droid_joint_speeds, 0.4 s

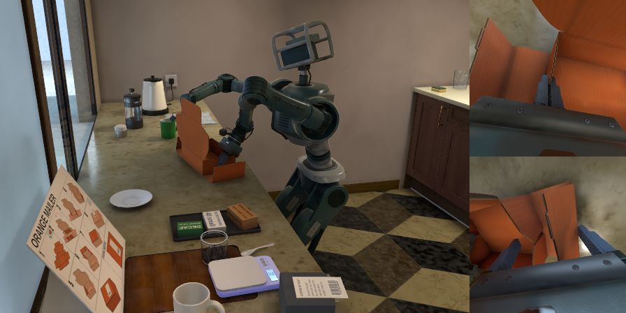R joints 100 43 -104 91 112 -74 28, 489 -165 52, -7 28 -96, 27 -92 -29, 110. L joints 120 15 -128 127 -116 71 -46, 421 88 33, 58 15 -80, 27 -96 2, 2. Torso joints 372. Base. Camera 704 1746 692, -20 -92 -34, -98 21 0

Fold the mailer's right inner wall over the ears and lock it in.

[-0.14, 0.10, 0.27, -0.16, 0.59, -0.01, -0.30, 0.00, -0.02, -0.01, -0.01, -0.02, -0.01, -0.01, -0.01, 1.00, 0.003, -0.001, 0.000, -0.001]
